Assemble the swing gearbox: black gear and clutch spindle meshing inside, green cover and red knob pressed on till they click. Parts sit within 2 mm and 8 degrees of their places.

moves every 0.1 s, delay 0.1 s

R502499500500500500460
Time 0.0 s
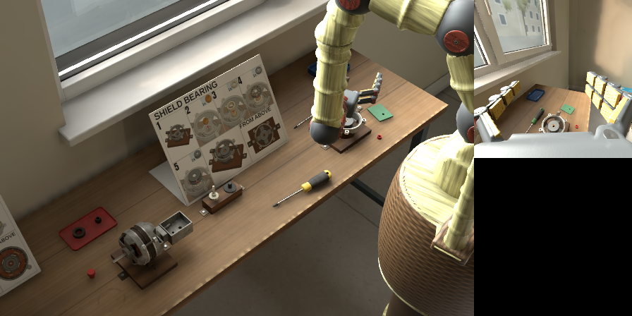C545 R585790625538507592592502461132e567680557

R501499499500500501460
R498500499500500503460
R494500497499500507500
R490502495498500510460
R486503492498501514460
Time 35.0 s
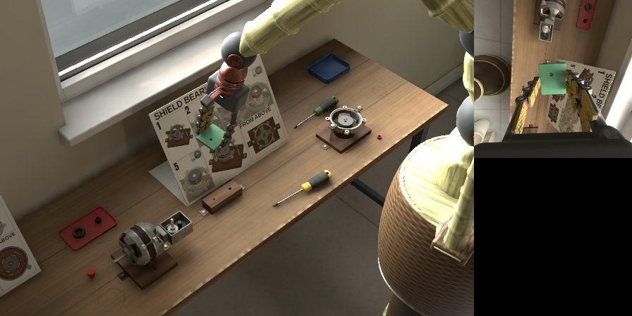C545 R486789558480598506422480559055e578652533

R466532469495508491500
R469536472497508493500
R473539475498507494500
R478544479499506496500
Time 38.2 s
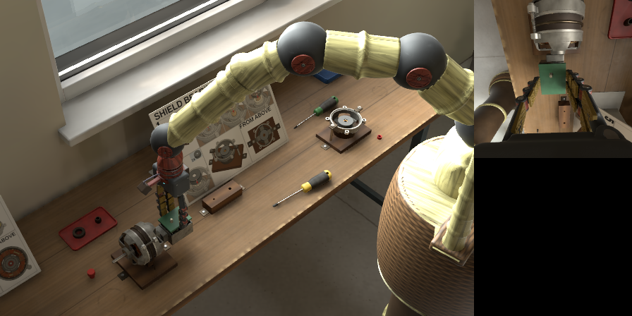C545 R462841537500600501434500575055e539698528

R501503500
R502502500
R502500500
hold
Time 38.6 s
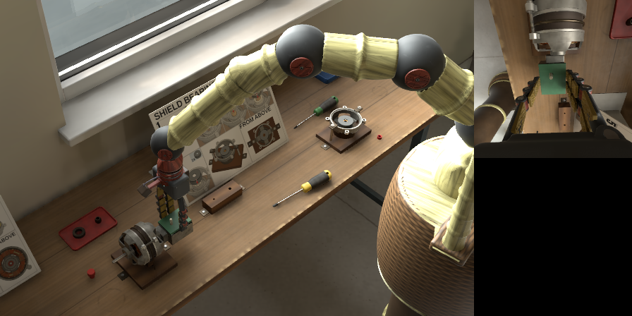C545 R462843537500600501434499575055e538699528

hold
R502503500
R502507500
R502510500499500500500
R502512500
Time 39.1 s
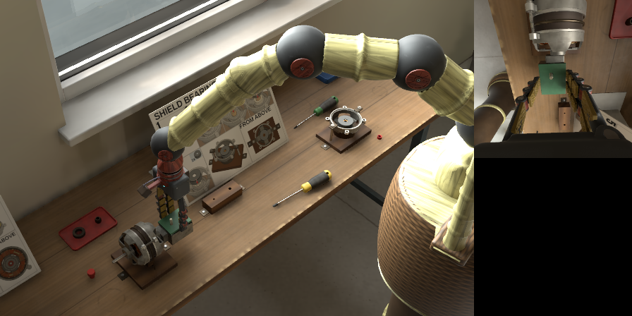C545 R462843537500600502434498575055e538700528

R502513500
R502514500
hold
R502512500
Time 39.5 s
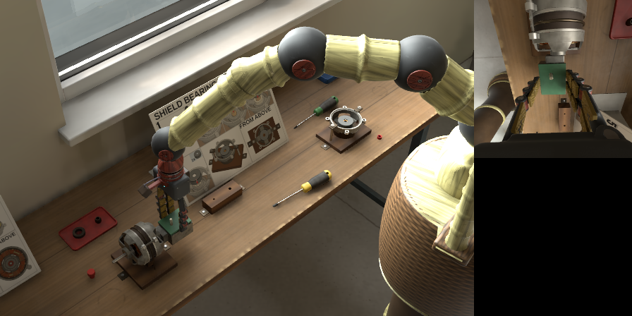C545 R462843537500600501434499575055e537701528

R502508500
R502504500
R502501500
R502499500
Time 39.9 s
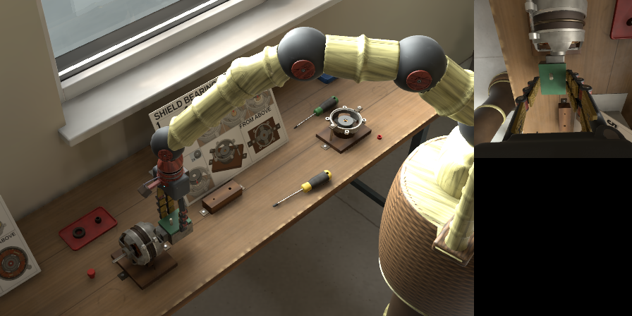C545 R462843537500600500433500575055e537701528

R502498500
hold
hold
R502502500
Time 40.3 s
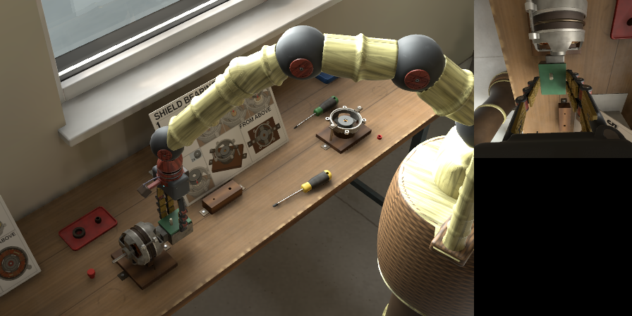C545 R462843537500600500433500575055e538700528

R502506500
R502510500
R502513500
R502515500
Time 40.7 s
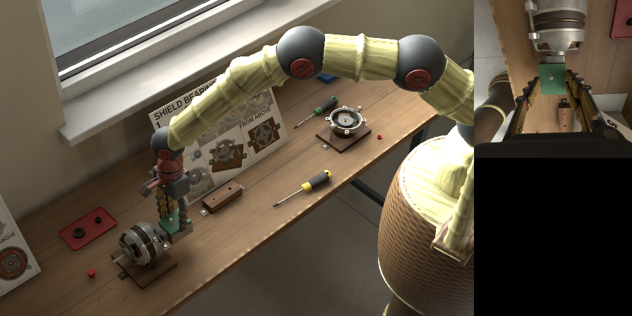C545 R462843537500600500434500575055e537701528

R502517500
hold
R502516500
R502510500
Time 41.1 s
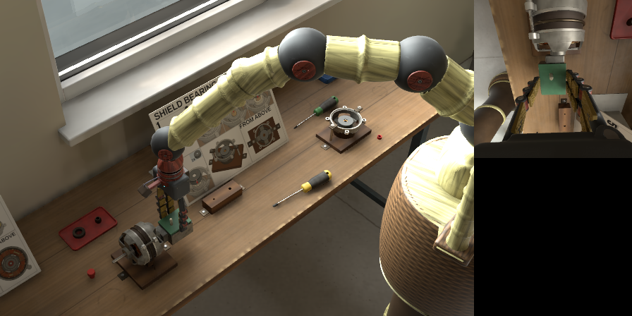C545 R462843537500600500433500575055e537702528

R502505500
R502501500
R502498500
R502497500
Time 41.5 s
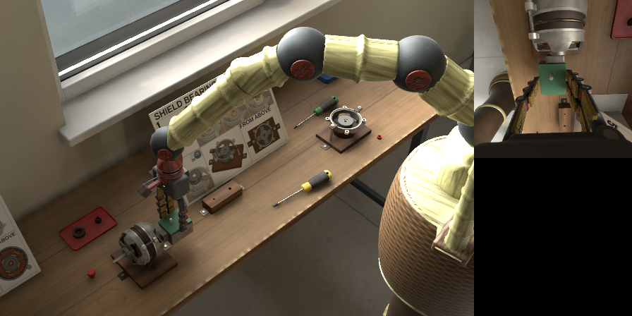C545 R462843537500600500433500575055e537701528

hold
hold
R503502500
R502507500
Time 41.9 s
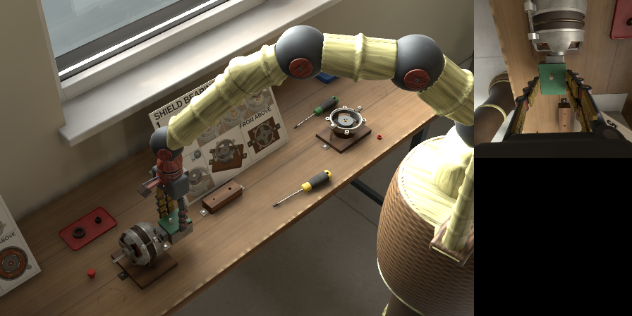C545 R461843537500600500434500575054e538700528

R502512500
R502516500
R502519500
R502520500
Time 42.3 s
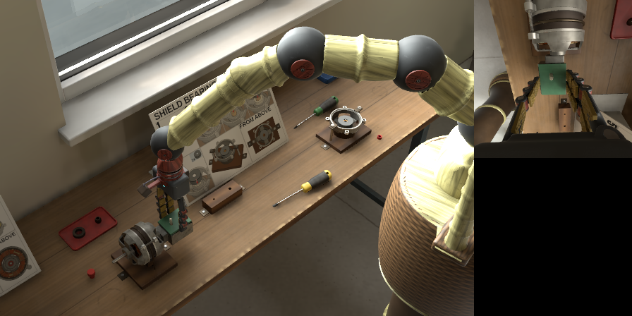C545 R461843537500600500434500575055e537702528

R502521500
R502519500
R503513500
R503506500
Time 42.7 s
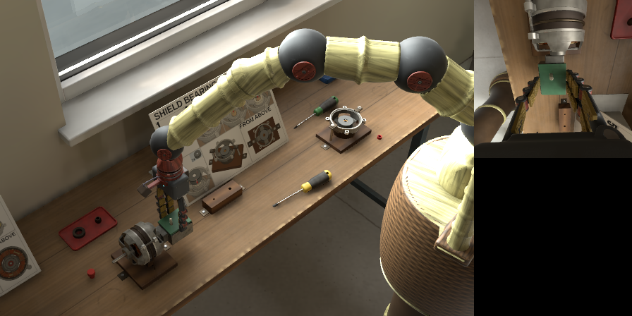C545 R461843537500600500434500575055e536703529

R503502500
R503498500
R503497500
hold
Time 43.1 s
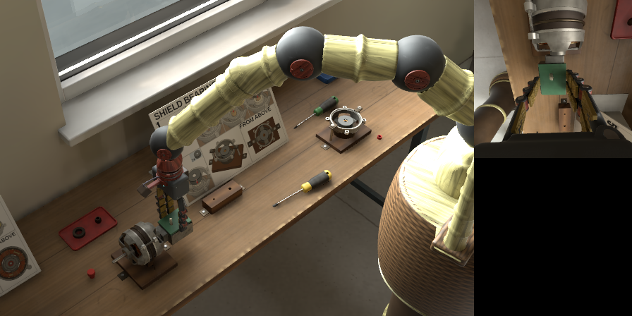C545 R461843537501600500433501575054e537701528

hold
R503497499
hold
R502497499
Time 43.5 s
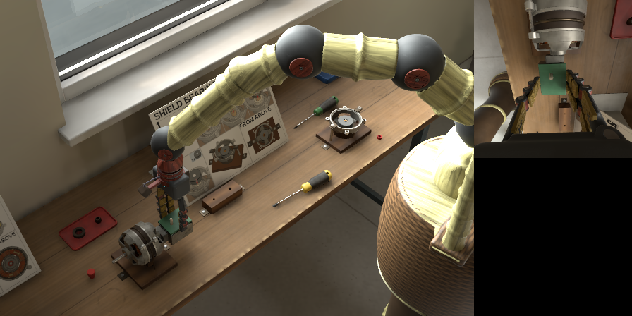C545 R462843537500600500434500575054e538700528

hold
hold
R502498500
hold
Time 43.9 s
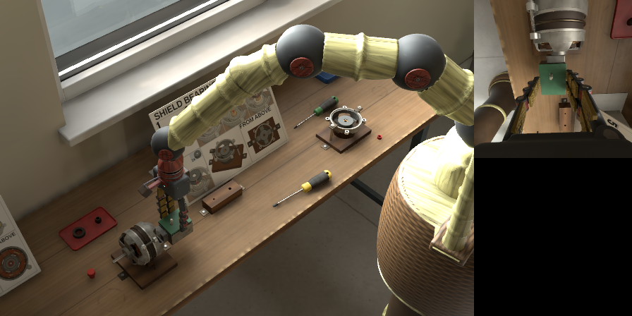C545 R462843536500600500434500575054e538699528

hold
R502498500
hold
R504498501
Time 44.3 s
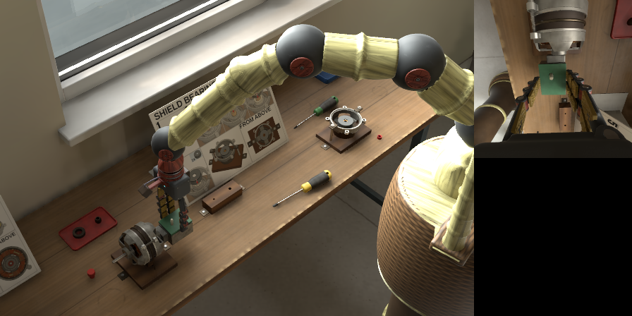C545 R462843536500600500434500575054e538699528

hold
hold
hold
hold
R501498500
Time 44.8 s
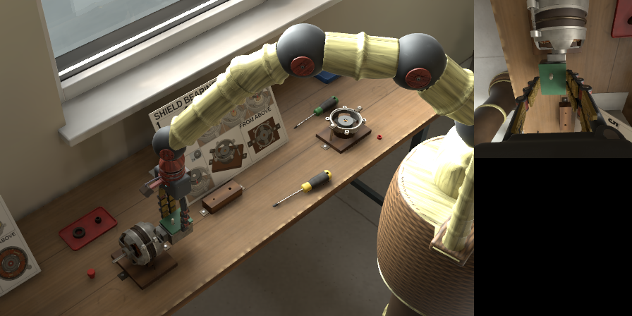C545 R463843537500600500434500575054e538699528

hold
R500498500
hold
hold
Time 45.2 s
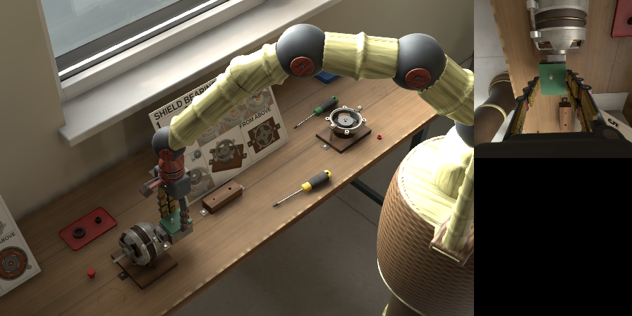C545 R462843537500600500434500575054e538699528

hold
R501498500500500500510
R501498500500500500509
hold
hold
